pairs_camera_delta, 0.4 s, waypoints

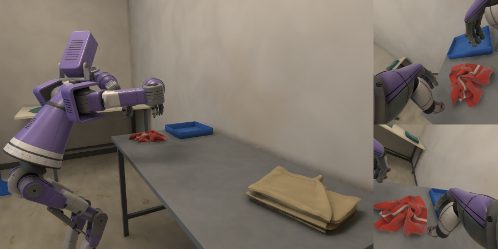R -197 -65 1596, 2 96 27, 22 -27 94, 45, tips 15 17 124, 21 77 125, 4 77 125, -12 77 122. L -382 -56 1626, 4 96 28, -32 28 -91, 45, tips 15 -17 124, 21 -77 125, 4 -77 125, -12 -77 122. Base. Camera 1273, -1 -98 -22

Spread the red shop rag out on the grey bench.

R: position x=-15 y=+25 z=+155 rotation rx=-3.7 ry=-25.5 rz=-5.6 grip=+1 thumb thumb_x=+0 thumb_y=+0 thumb_z=+0 index index_x=+0 index_y=+1 index_z=+0 middle middle_x=+0 middle_y=+0 middle_z=+0 ring ring_x=+0 ring_y=+0 ring_z=+0 | L: position x=+5 y=+55 z=+39 rotation rx=-2.7 ry=-11.4 rz=-1.5 grip=+1 thumb thumb_x=+0 thumb_y=+0 thumb_z=+0 index index_x=+0 index_y=-1 index_z=+0 middle middle_x=+0 middle_y=+0 middle_z=+0 ring ring_x=+0 ring_y=+0 ring_z=+0 | base forward=+0 left=+0 turn_left=+0.0
